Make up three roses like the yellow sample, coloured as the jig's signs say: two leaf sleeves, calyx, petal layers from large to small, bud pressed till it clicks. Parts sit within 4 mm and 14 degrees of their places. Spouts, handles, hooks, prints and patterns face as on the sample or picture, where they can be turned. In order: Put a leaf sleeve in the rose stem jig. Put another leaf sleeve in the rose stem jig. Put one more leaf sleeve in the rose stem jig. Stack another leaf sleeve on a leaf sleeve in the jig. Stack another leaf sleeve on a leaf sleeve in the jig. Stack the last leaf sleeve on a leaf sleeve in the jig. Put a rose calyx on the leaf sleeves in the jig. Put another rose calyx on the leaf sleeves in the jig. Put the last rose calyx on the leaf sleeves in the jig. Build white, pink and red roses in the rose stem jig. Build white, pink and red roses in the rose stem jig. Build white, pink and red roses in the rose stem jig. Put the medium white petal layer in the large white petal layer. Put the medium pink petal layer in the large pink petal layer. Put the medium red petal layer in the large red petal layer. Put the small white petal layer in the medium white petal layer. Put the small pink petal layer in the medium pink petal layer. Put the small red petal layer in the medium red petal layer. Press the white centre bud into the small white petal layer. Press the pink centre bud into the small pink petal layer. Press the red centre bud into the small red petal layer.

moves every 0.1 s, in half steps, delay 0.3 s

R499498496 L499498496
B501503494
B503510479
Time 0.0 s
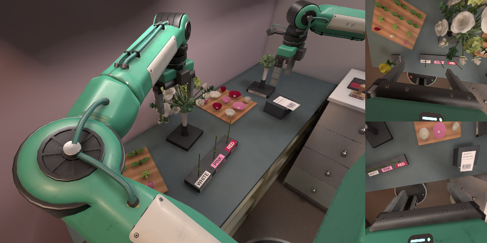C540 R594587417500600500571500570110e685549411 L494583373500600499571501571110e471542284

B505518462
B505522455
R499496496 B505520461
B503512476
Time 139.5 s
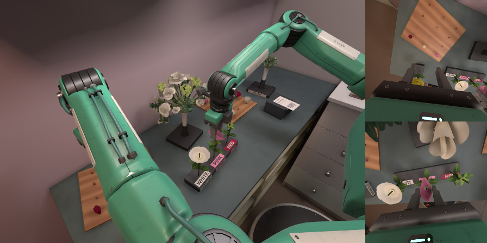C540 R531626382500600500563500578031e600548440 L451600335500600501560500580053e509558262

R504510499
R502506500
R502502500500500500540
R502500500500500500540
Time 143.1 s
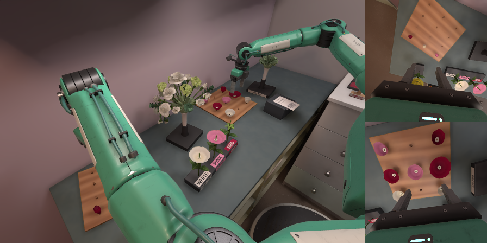C540 R576644493500600500571500571082e666567480 L451600335500600500560500580053e509558262

R506526523
R503514508
hold
hold
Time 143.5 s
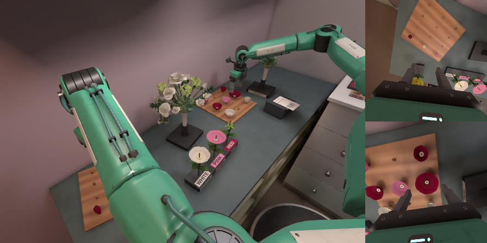C540 R579652504500600500571500570082e665571480 L451600335500600500560500580053e509558262

hold
hold
hold
R499496496
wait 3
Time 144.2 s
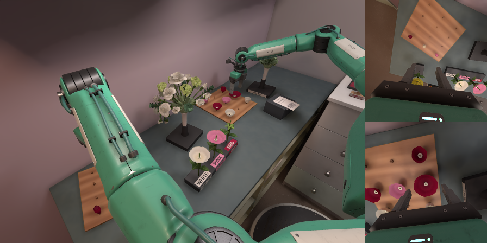C540 R579653504500600500571500570082e665572480 L451600335500600500560500580053e509558262

R502514500
R502530500e486508500
R502536500
R500532498500498500500
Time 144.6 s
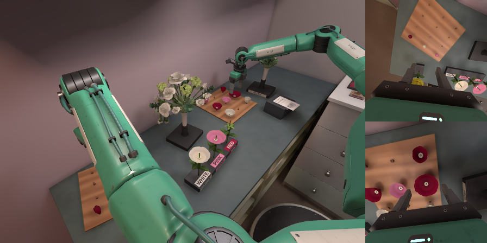C540 R578654504500600500571500570082e665572480 L451600335500600500560500580053e509558262

R500532498
R502530498
R502526498
R502518500500500502497
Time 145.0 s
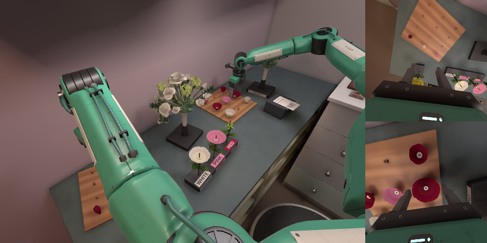C540 R578662504500600500571500571082e663575481 L451600335500600500560500580053e508558262

R502506500
R502496500500500500497
R500490498
R500490498500500500497
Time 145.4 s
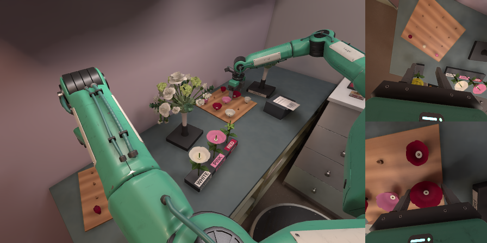C540 R579666504500600500570500571079e663577481 L451600335500600500560500580053e508558262

R502490498
R504490497500500500497
R502490500
R500492500500500500497
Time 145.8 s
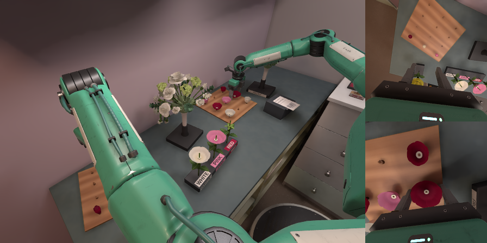C540 R578665504500600500570500571073e663576481 L451600335500600500560500580053e508558262

R500490498
R502490498500500500497
R502490500
R502492498500500502497
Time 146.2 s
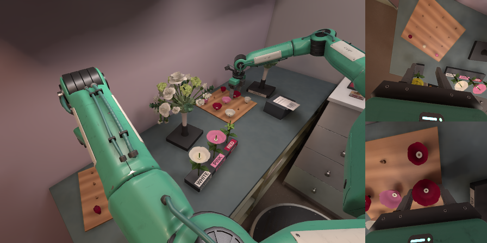C540 R578663504500600500570500571067e663575481 L451600335500600500560500580053e508558262

R502492498
R502492498500500500497
hold
R500496500500500500497
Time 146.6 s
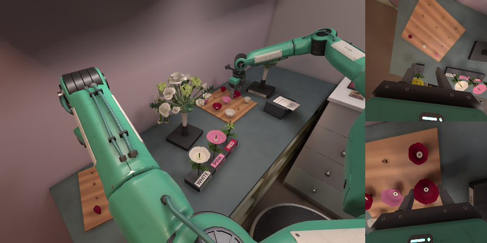C540 R579662504499600500571501571061e664575481 L451600335500600500560500580053e508558262

R500496500
R502496498500500500497
R502496498
R502496500500500500497
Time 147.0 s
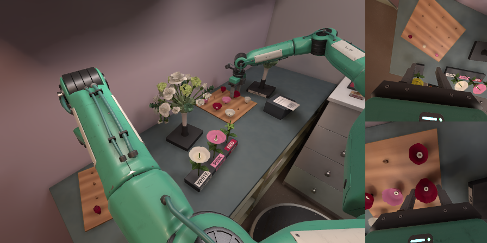C540 R578661504500600500571501571055e664575481 L451600335500600500560500580053e508558262

hold
R502498498500500500497
hold
R502496498500500500497
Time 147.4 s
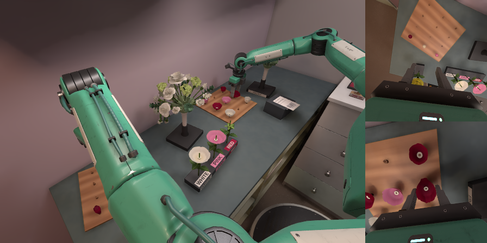C540 R578661504500600500571501571049e664575481 L451600335500600500560500580053e508558262

hold
R502498498500500500497
hold
R502498500502500500497
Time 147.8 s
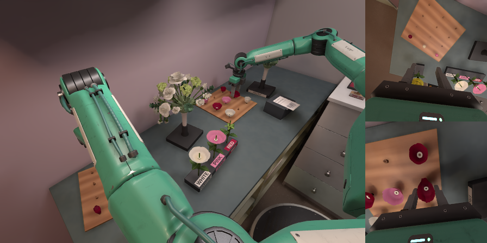C540 R579660504500600499571501571043e664575481 L451600335500600500560500580053e508558262

hold
R500498498500500500497
hold
R502498498500500500497
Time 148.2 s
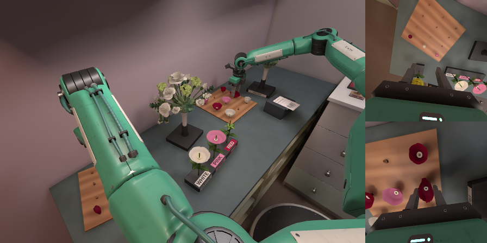C540 R579660504500600500571500571037e664575481 L451600335500600500560500580053e508558262

hold
hold
hold
R500484500
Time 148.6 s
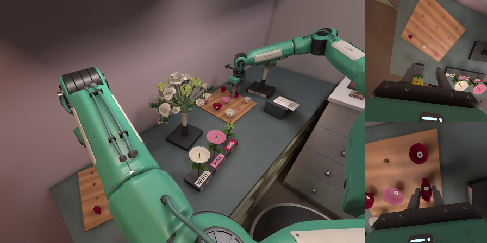C540 R579661504500600500571500571031e664575481 L451600335500600500560500580053e508558262

R500470498
R498458488e499478496
R496452474
R486444448
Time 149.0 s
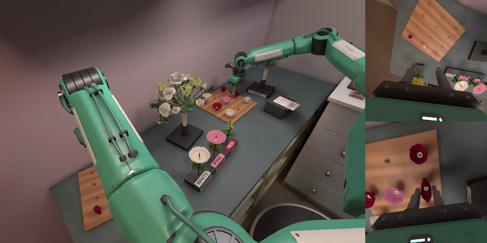C540 R578658504500600500571500571031e664574481 L451600335500600500560500580053e508558262

R478440423500498500500
R473440407500496500500
R472444403
R474448401500496500500e470466491
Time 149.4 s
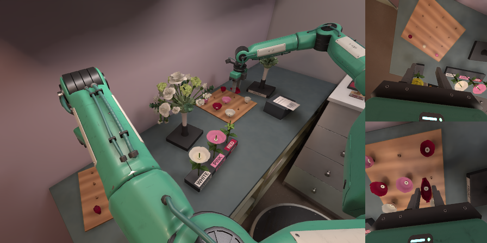C540 R575647494500600500570500571031e665568480 L451600335500600500560500580053e509558262

R472450401e468464489
R472454399498496500500e460470488
R472458399e455476487
R472458397500498500500e451472484
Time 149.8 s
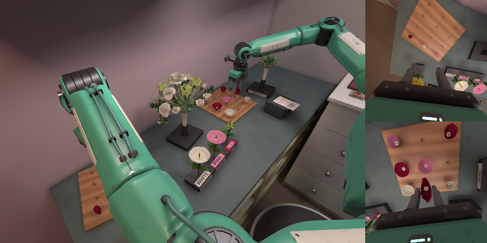C540 R569635473499600501568500573031e661561478 L451600335500600500560500580053e508558262

R470460398500496500500e446470480
R470462398e442470477
R471464395498496500500e439472473
R471466395e436472470
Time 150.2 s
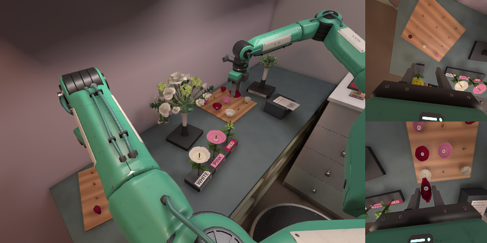C540 R563627451500600501567500575031e652554474 L451600335500600500560500580053e508558262

R471468395498498500500e434474466
R469472396500496500500e431476462
R471478395e429478459
R472488401e433484458
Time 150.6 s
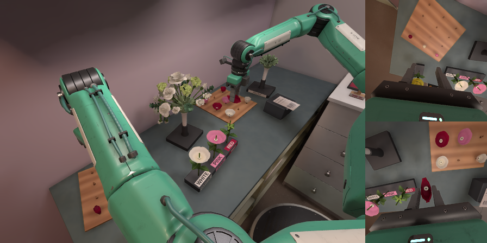C540 R556620429500600500565500576031e639547468 L451600335500600500560500580053e508558262

R476500413498498500500e437492461
R485512442
R493518469
R500514490
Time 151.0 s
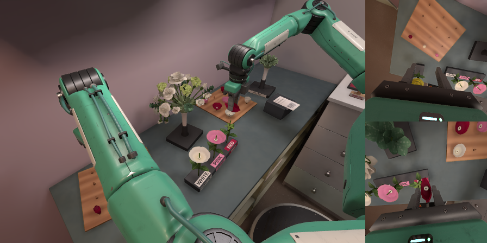C540 R550617408500600500564500577031e625543459 L451600335500600500560500580053e509558262

hold
hold
hold
R502500500
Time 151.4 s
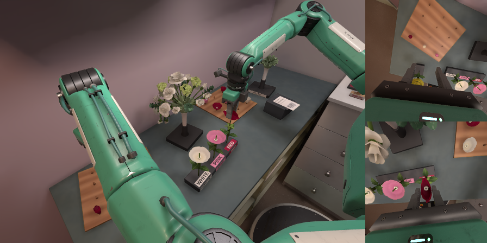C540 R548620404500600500563500577031e622544457 L451600335500600500560500580053e508558262

hold
R502500502
hold
R502500502
hold
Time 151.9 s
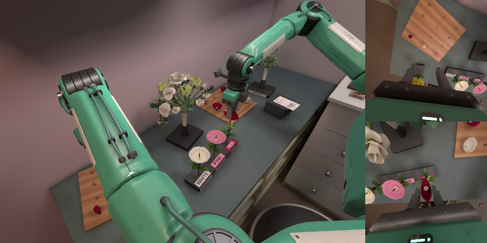C540 R548620404500600500563500577031e622544457 L451600335500600501560500580053e509558262

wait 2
R506504499
R508508499
R506512499
R504512499
R504512499
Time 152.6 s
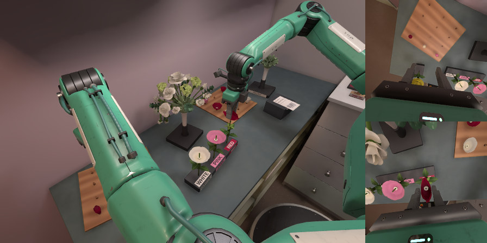C540 R549621404500600500563500577031e622545458 L451600335500600501560500580053e508558262

R502512500
R502512502
R502512502
hold
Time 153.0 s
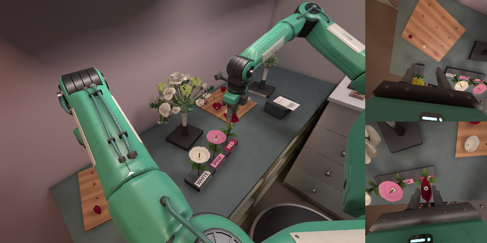C540 R549624404500600500563500577031e621546458 L451600335500600500560500580053e508558262

R502502500
hold
hold
hold
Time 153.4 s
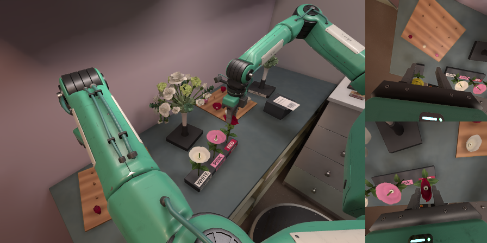C540 R549626404500600500563500577031e621547458 L451600335500600500560500580053e508558262

hold
hold
R504496499
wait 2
R502498502
hold
